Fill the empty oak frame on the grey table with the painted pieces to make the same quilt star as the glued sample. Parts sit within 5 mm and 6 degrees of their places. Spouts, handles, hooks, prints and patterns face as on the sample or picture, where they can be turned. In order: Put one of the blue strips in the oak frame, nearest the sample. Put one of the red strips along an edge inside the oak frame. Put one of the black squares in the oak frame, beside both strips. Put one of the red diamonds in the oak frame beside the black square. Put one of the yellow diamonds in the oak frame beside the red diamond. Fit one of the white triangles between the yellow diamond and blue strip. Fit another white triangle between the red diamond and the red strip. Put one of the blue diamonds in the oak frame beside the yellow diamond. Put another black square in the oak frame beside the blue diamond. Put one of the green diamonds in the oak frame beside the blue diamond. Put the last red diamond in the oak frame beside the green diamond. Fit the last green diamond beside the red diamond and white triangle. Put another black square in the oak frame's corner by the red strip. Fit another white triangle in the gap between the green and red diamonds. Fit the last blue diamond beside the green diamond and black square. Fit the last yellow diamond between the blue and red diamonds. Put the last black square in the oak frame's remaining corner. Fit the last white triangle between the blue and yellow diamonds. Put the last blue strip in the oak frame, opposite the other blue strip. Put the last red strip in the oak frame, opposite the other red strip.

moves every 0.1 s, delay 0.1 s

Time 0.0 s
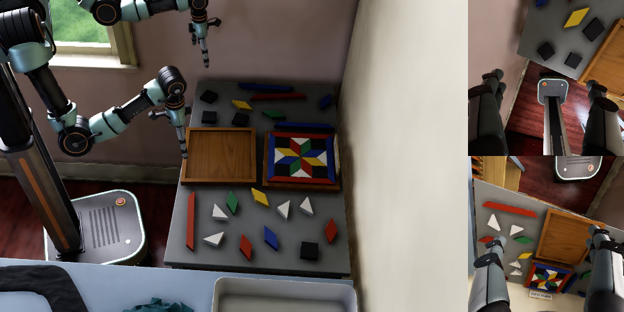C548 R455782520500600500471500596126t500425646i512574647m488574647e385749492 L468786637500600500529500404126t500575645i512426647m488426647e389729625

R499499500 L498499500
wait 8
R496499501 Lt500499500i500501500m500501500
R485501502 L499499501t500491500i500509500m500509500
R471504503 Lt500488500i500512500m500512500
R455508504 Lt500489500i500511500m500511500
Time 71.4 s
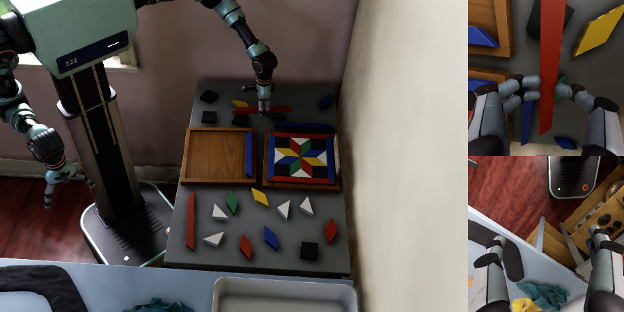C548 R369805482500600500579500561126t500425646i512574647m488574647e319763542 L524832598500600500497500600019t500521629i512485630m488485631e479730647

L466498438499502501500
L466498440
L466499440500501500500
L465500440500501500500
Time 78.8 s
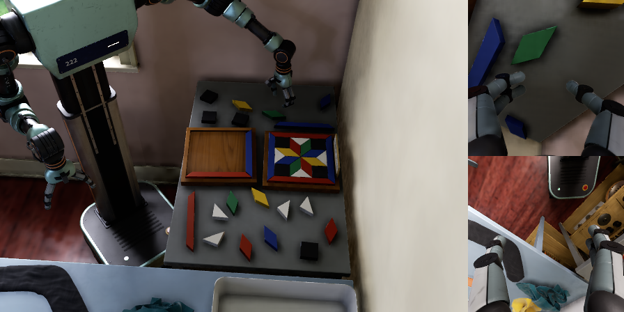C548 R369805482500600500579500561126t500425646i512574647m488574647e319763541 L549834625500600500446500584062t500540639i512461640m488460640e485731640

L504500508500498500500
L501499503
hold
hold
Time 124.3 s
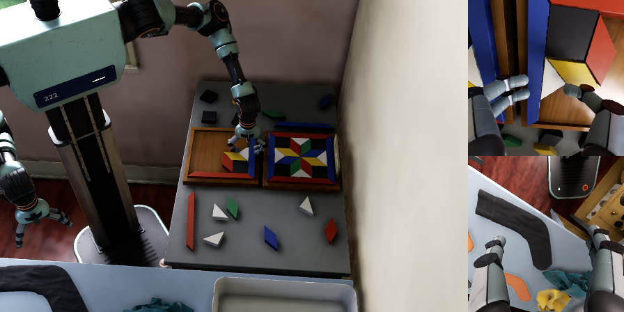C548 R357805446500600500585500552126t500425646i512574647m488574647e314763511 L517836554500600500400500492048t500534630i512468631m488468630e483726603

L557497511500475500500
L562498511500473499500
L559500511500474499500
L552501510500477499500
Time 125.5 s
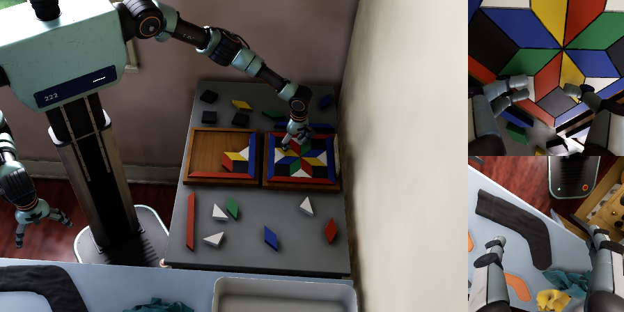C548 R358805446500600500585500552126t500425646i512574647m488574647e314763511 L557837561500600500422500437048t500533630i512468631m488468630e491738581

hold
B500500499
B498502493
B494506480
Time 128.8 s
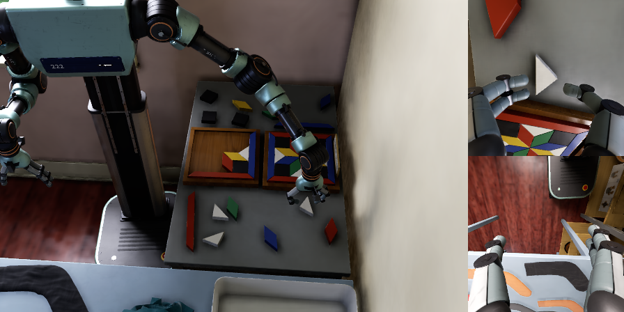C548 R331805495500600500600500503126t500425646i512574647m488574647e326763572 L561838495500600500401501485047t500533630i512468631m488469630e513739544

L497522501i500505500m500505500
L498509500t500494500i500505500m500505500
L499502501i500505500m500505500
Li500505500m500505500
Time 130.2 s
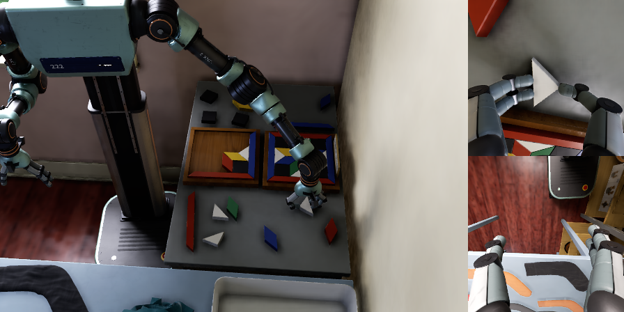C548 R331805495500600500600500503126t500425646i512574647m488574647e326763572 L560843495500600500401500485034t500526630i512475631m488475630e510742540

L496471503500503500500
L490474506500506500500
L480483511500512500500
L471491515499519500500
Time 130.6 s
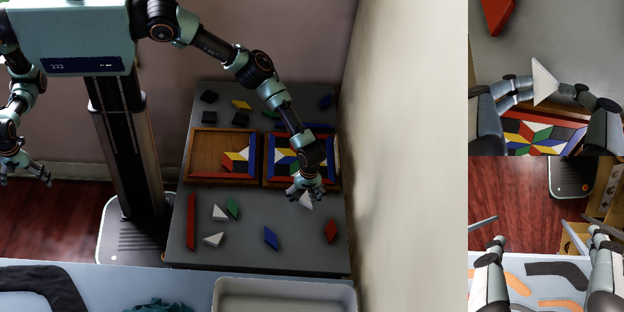C548 R331805495500600500600500503126t500425646i512574647m488574647e326763572 L557834497501600500400501494034t500526630i512475631m488475631e516734552

L462496520500525501500
L456497524500530501500
L453497525500531501500
L451497526500532501500
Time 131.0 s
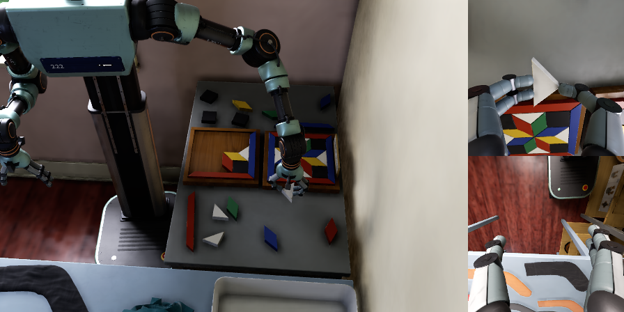C548 R331805495500600500600500503126t500425646i512574647m488574647e326763572 L538833507501600500407501538034t500526630i512475631m488475631e521722563

L451497525500532501500
L451498526500532501500
L453499525500531500500
L453499525500532500500
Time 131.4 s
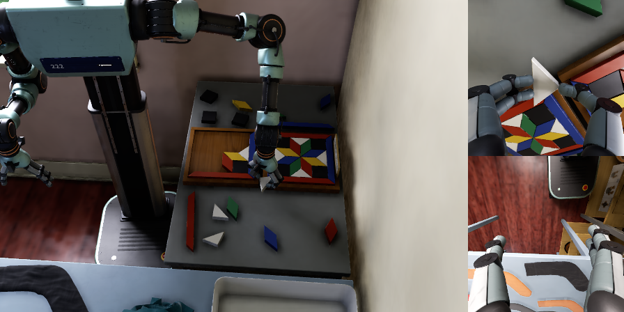C548 R331805495500600500600500503126t500425646i512574647m488574647e326763572 L518833518501600500434501575034t500526630i512475631m488475631e524712567

L453500525500532501500
L452500526500532501500
L452501526500531500500
L454501525500530500500
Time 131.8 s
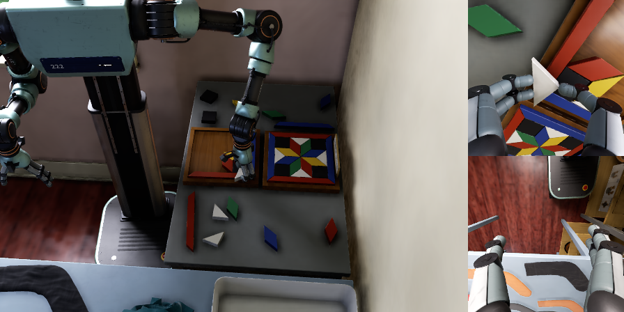C548 R331805495500600500600500503126t500425646i512574647m488574647e326763572 L501833527500600499468501595034t500526630i512475631m488475631e520715577

L458501522501528500500
L465501518501523500500
L475502512500517500500
L484502508500511501500
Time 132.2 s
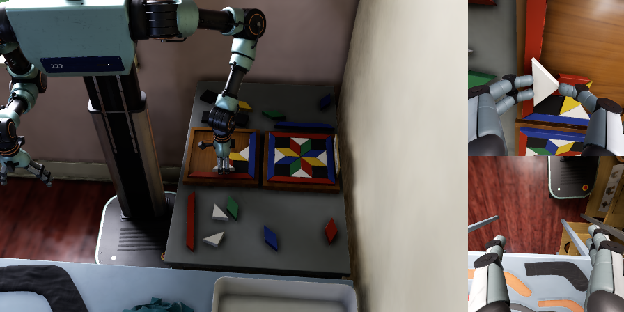C548 R331805495500600500600500503126t500425646i512574647m488574647e326763572 L487834535500600500501500600034t500526630i512475631m488475631e508723591

L492501504
hold
L500500500500500500500
hold
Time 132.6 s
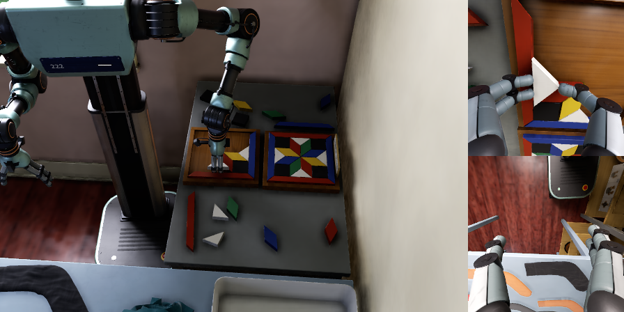C548 R331805495500600500600500503126t500425646i512574647m488574647e326763572 L485834536499600500506500600034t500526630i512475631m488475631e506724592

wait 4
L500500500
hold
L499500500
hold
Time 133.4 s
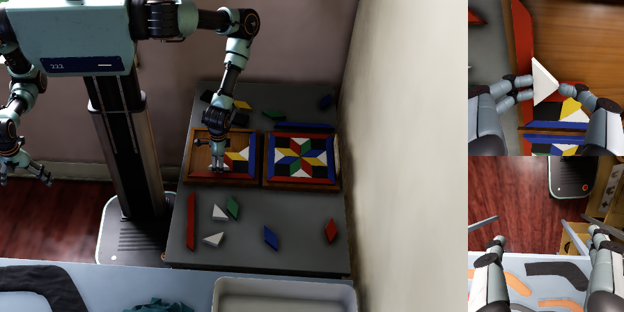C548 R331805495500600500600500503126t500425646i512574647m488574647e326763572 L485835536499600500506500600034t500526630i512475631m488475631e506724592

hold
L499500500500501499500
L499500500500502500500
L499500500500502500500
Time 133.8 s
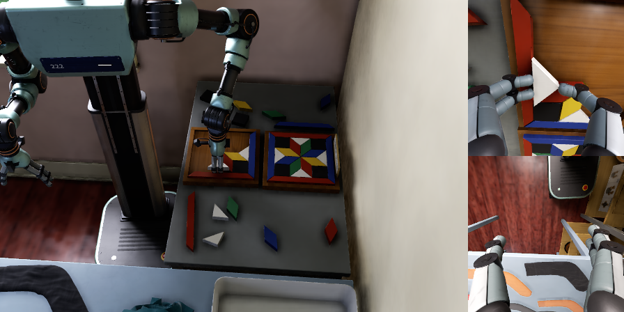C548 R331805495500600500600500503126t500425646i512574647m488574647e326763572 L485835536500600500507500600034t500526630i512475631m488475631e505725593

L499501500
L499504500500501500500
L499505500
L499505500
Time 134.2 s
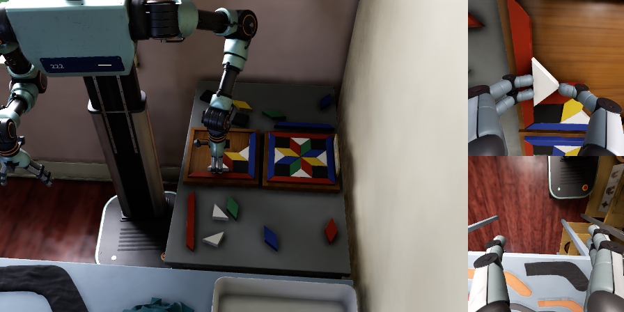C548 R331805495500600500600500503126t500425646i512574647m488574647e326763572 L485836536499600500508500600034t500526630i512475631m488475631e503726594

L500505500
L500506500
L501504499
L503501498
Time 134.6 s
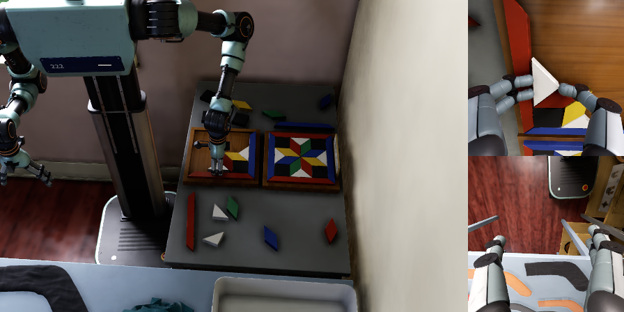C548 R331805495500600500600500503126t500425646i512574647m488574647e326763572 L485839536499600500508500600034t500526630i512475631m488475631e501729594

L505500498
L505499498
L505499497
L504499498
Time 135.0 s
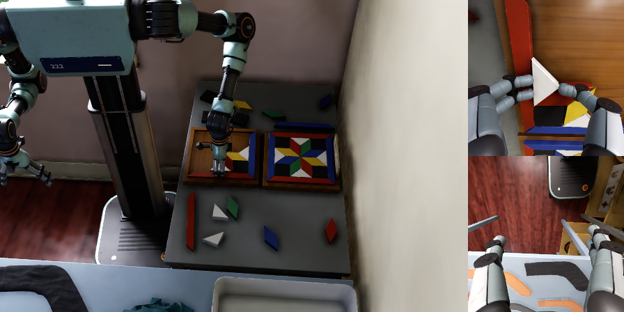C548 R331805495500600500600500503126t500425646i512574647m488574647e326763572 L487839535499600500508500600034t500526630i512475631m488475631e503728593

hold
hold
Li500505498
L499500500t500498499i500502499m500502499
Lt500501500i500499500m500499500
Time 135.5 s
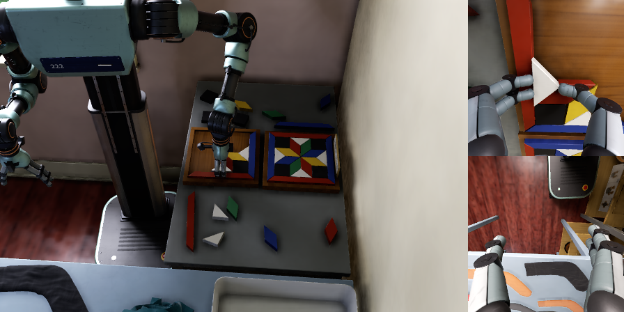C548 R331805495500600500600500503126t500425646i512574647m488574647e326763572 L488839535499600500508500600034t500527630i512475631m488475631e503728592

L499500500t500502500i500498500m500498500
Lt500503500i500497500m500497500
Lt500504500i500496500m500496500
L500498499t500506500i500494500m500493500
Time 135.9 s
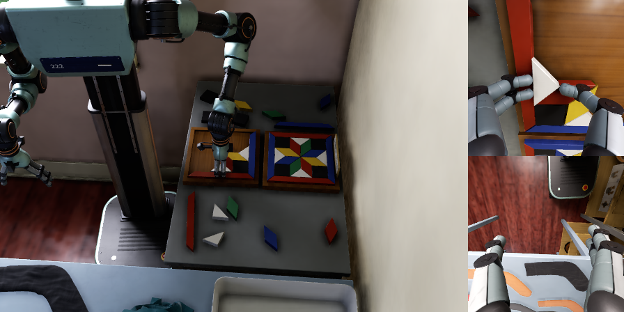C548 R331805495500600500600500503126t500425646i512574647m488574647e326763572 L488839535499600500508500600039t500529630i512472630m488473630e503728592

L503495495500502500500t500506501i500494500
L506492489500505500500t500503500i500496500
L513493477500510500500i500499500m500499500
L520496465500515500500t500499499
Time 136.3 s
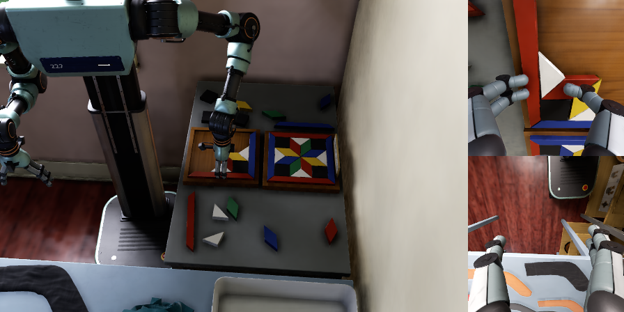C548 R331805495500600500600500503126t500425646i512574647m488574647e326763572 L490837530499600500515500599049t500534630i512467630m488468630e507727588

L528497452500521500500t500499500
L532497445500524499500
L534497441500526499500
L534498442500526500500
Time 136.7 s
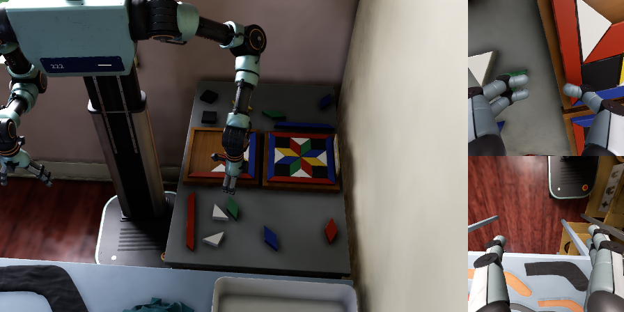C548 R331805495500600500600500503126t500425646i512574647m488574647e326763572 L503836509500600500546500589048t500533630i512468630m488468630e510734575

L534498441500527500500
L533499442499526499500
L534501440499527499500
L534502442499526499500
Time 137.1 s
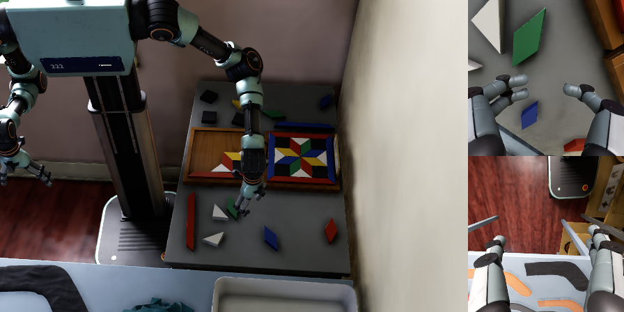C548 R331805495500600500600500503126t500425646i512574647m488574647e326763572 L517836484500600500575500566048t500533630i512468630m488468630e506746556

L529502449500523499500
L525502456500520499500
L518505469500515499500
L511508481499509499500
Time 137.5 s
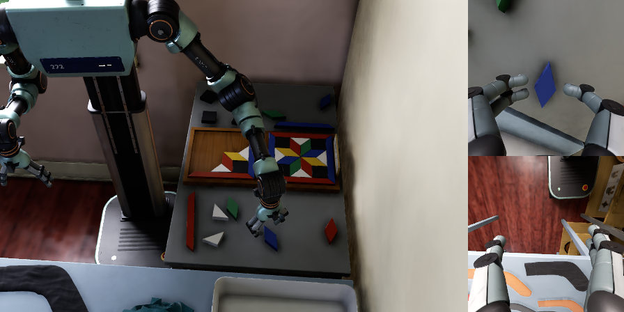C548 R331805495500600500600500503126t500425646i512574647m488574647e326763573 L528838466499600501590500543048t500533630i512468630m488468630e500751535

L505506492499504499500
hold
hold
hold
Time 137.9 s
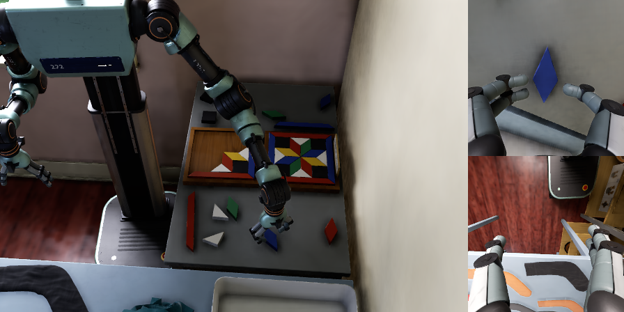C548 R331805495500600500600500503126t500425646i512574647m488574647e326763573 L529840464500600500592500540048t500533630i512468630m488468630e498751531

hold
hold
hold
hold
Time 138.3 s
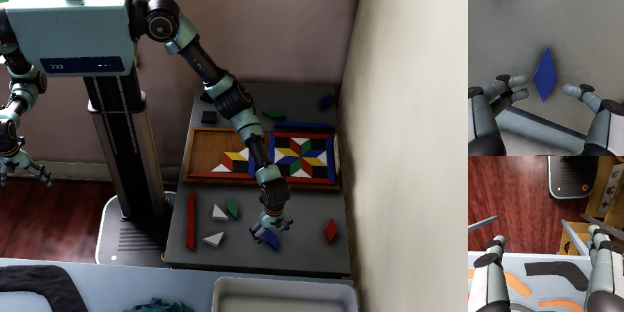C548 R331805495500600500600500503126t500425646i512574647m488574647e326763572 L529840464500600500592500540048t500533630i512468630m488468630e498751531

hold
L499498502
hold
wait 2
L499508501t500496500i500505500m500505500
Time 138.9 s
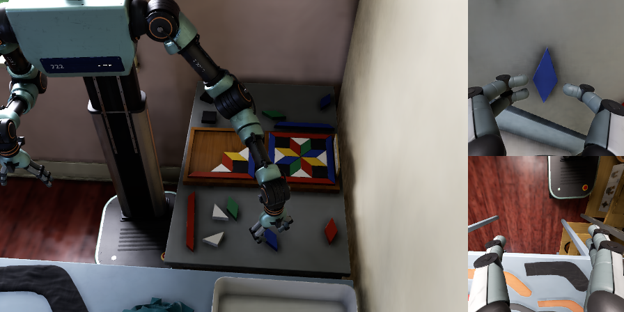C548 R331805495500600500600500503126t500425646i512574647m488574647e326763572 L529839464500600500592500540048t500533630i512468630m488468630e498751531

L499516502
L498515501t500496500i500505500m500505500
L499507501t500494500i500505500m500505500
Li500505500m500505500
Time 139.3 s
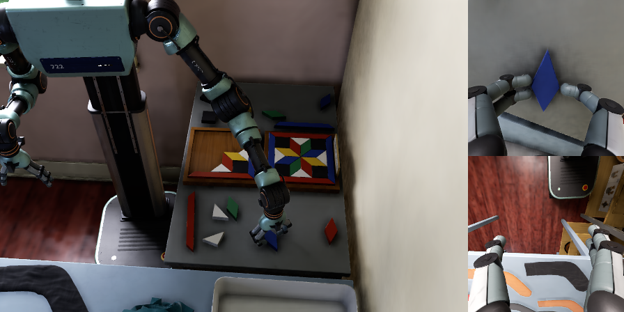C548 R331805495500600500600500503126t500425646i512574647m488574647e326763572 L529845464500600500592500540038t500528630i512473630m488473630e496752528

Lt500496500i500505500m500505500
Lt500501499i500501500m500501500
Lt500499498i500501499m500501499
Lt500496497i500503498m500503498
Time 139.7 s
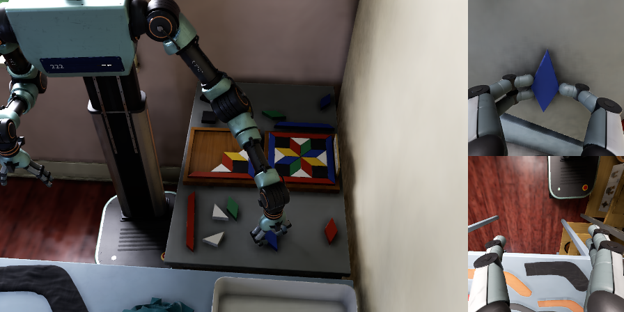C548 R331805495500600500600500503126t500425646i512574647m488574647e326763573 L529845464500600500592500540036t500528629i512475631m488475631e496752528

Lt500495498
Lt500494499i500505499m500504499
Lt500495499
Lm500504499
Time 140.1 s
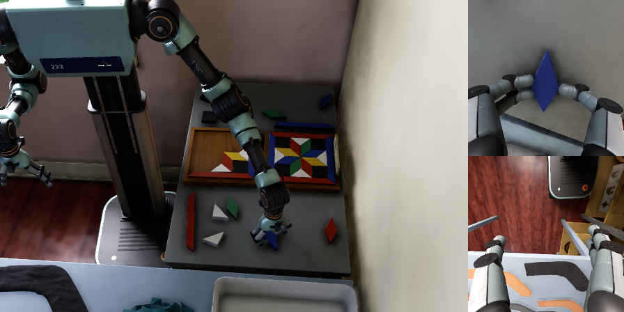C548 R331805495500600500600500503126t500425646i512574647m488574647e326763573 L529845464500600500592500540034t500526629i512475631m488476630e496752528

L499497500
L500487500
L499476500
L495472501
L487475499500499500500
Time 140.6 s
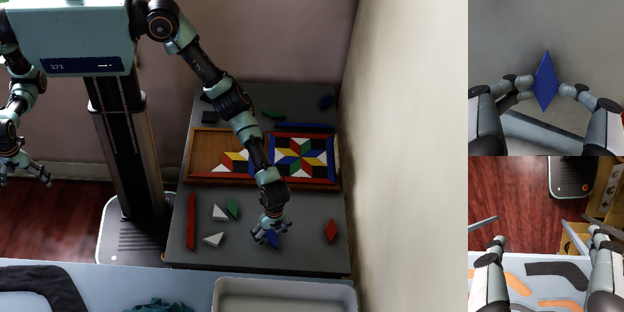C548 R331805495500600500600500503126t500425646i512574647m488574647e326763573 L529839464500600500592500540034t500526629i512475631m488476630e499751533

L476483495500496500500
L463491491500494500500
L450496487500492501500
L443496485500491500500
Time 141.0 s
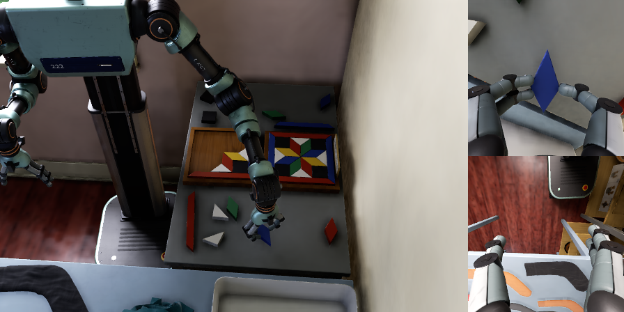C548 R331805495500600500600500503126t500425646i512574647m488574647e326763572 L515833460500600500589500546034t500526629i512475631m488476630e495754535

L440497485500490500500
L439498485500490500500
L439500485500490501500
L442500485500490500500
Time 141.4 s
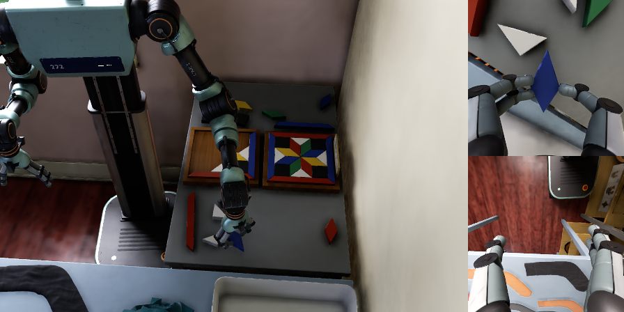C548 R331805495500600500600500503126t500425646i512574647m488574647e326763572 L493833455500600500582500557034t500526629i512475631m488476630e480762532

L448501487500491500500
L455501489500493500500
L467502492500495500500
L479501496500496500500
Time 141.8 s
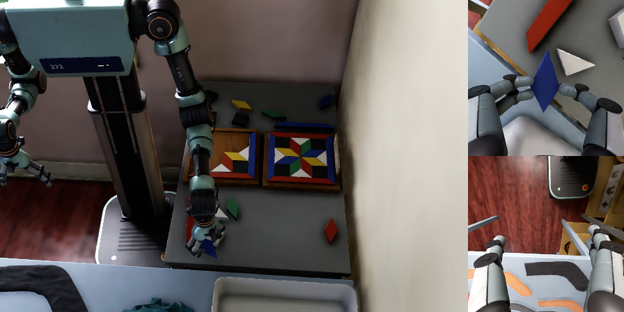C548 R331805495500600500600500503126t500425646i512574647m488574647e326763573 L473834449500600500575500566034t500526629i512475631m488476630e466765528

L491500498
hold
hold
hold
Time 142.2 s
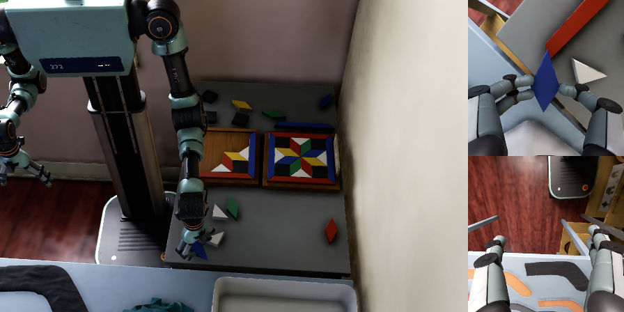C548 R331805495500600500600500503126t500425646i512574647m488574647e326763573 L470834448500600500573500568034t500526629i512475631m488476630e464766527

hold
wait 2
L501499502
hold
hold
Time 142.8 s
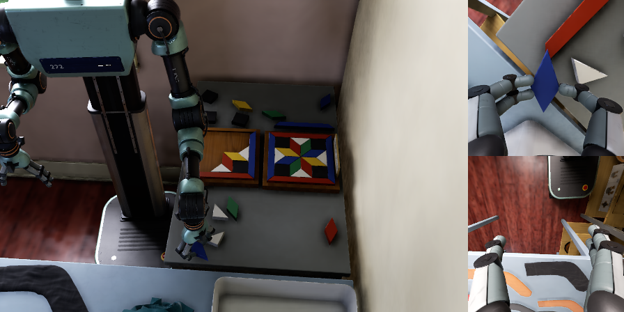C548 R331805495500600500600500503126t500425646i512574647m488574647e326763573 L470834449500600500573500568034t500526629i512475631m488476630e464766527

hold
B500499502
B501498508
B501496517
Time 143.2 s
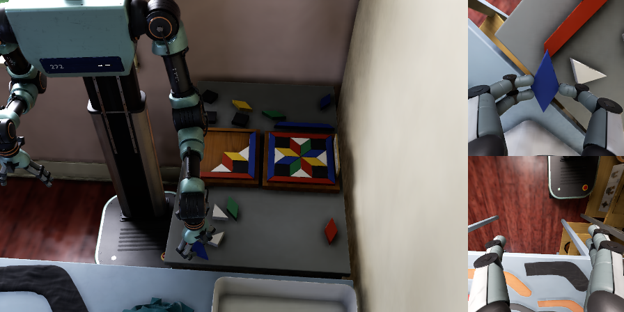C548 R331805495500600500600500503126t500425646i512574647m488574647e325763572 L471834449500600500573500569034t500526629i512475631m488476630e464766528

B502494526
B502491535
B503489544
L499499500 B503487552
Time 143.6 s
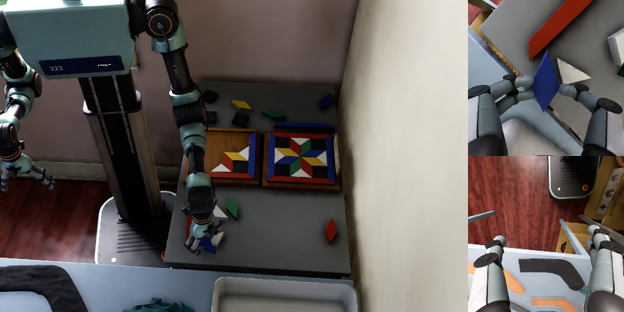C548 R334805488500600500599500513126t500425646i512574647m488574647e322763565 L478834456500600500566500575034t500526629i512475631m488476630e464766534

B504486559
B505484567
B505483571
Li500505498 B506482578
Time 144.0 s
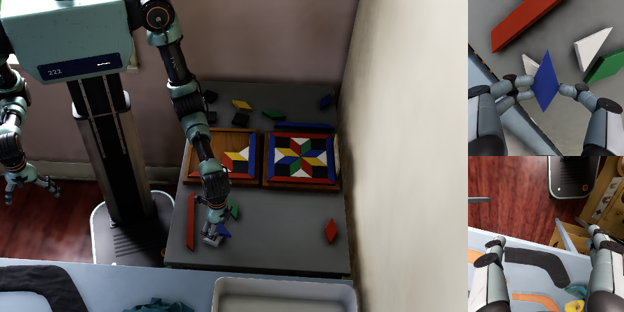C548 R343805477500600500595500531126t500425646i512574647m488574647e316763550 L489834472500600500551500586034t500526629i512475631m488476630e461766545

B506481580
B507480584
B506479587
B507480587
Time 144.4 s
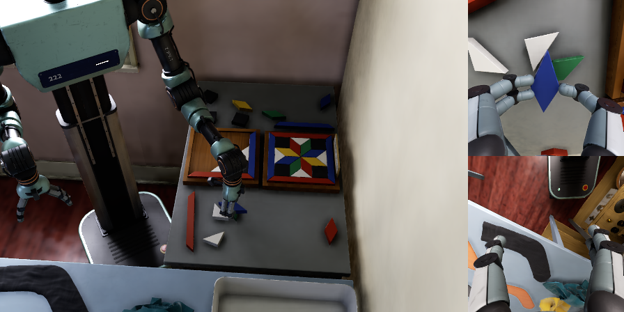C548 R356805465500600500585500552126t500425646i512574647m488574647e313763530 L500834494500600500529500596034t500527629i512476631m488476630e456766559

L499499501 B507480588
B507480587
B506480585
B506481582
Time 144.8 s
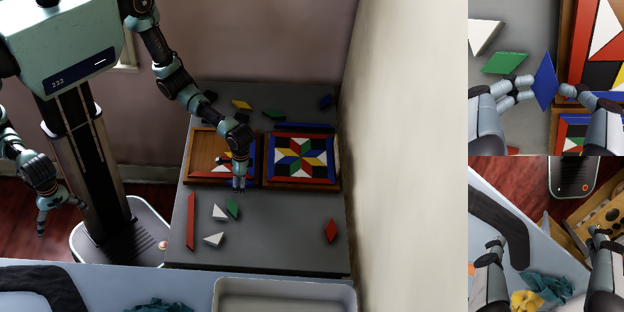C548 R373805457500600500570500571126t500425646i512574647m488574647e315764509 L505834520500600500505500600034t500527629i512476631m488476630e446766572

B506481578
B505483571
B504484566
B504486559
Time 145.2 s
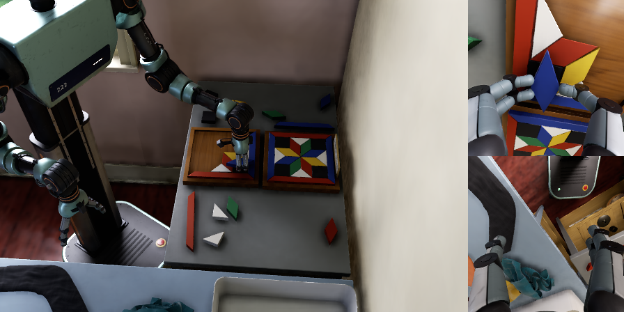C548 R388805453500600500554500584126t500425646i512574647m488574647e321763492 L504834542500600500484500599034t500527629i512476631m488476630e436766581

B504488553
B503490545
B502492535
B502493527
